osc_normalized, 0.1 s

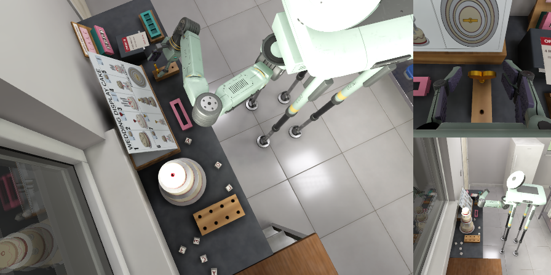R 685 -170 100, 68 13 -73, 19 -98 0, 74. Base. Camera 610 451 1287, -5 -21 -98, -97 25 0

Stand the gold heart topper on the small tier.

[0.001, 0.005, -0.038, 0.000, 0.000, 0.000, -0.23, 0.000, 0.000, 0.000]
